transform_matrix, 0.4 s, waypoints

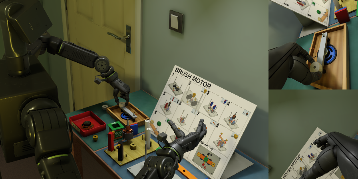R 505 -221 250, 42 89 16, 90 -43 1, 81, tips 13 -10 103, 18 89 104, 3 90 105, -11 90 102, -24 88 86. L 522 310 52, -1 2 -100, -73 68 2, 10, tips 13 -24 104, 12 -56 105, 5 -37 53, -8 -34 48, -18 -34 44. Base. Camera -98 -1059 884, 40 80 -45, 90 -45 0
right matrix: -0.078 0.902 0.425 0.505 -0.145 -0.432 0.890 -0.221 0.986 0.008 0.164 0.250; gripper: 0.081; thumb: 0.013 -0.010 0.103; index: 0.018 0.089 0.104; middle: 0.003 0.090 0.105; ring: -0.011 0.090 0.102; little: -0.024 0.088 0.086
left matrix: -0.679 -0.734 -0.008 0.522 -0.734 0.679 0.024 0.310 -0.012 0.023 -1.000 0.052; gripper: 0.010; thumb: 0.013 -0.024 0.104; index: 0.012 -0.056 0.105; middle: 0.005 -0.037 0.053; ring: -0.008 -0.034 0.048; little: -0.018 -0.034 0.044
base: 0.000 0.000 0.000

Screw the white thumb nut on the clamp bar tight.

right matrix: -0.077 0.902 0.425 0.505 -0.142 -0.432 0.891 -0.220 0.987 0.008 0.162 0.250
left matrix: -1.000 0.030 -0.003 0.523 0.030 1.000 0.001 0.308 0.003 0.001 -1.000 0.050; gripper: 0.000; thumb: 0.014 -0.041 0.098; index: 0.016 -0.037 0.099; middle: 0.005 -0.038 0.053; ring: -0.008 -0.035 0.047; little: -0.018 -0.035 0.043
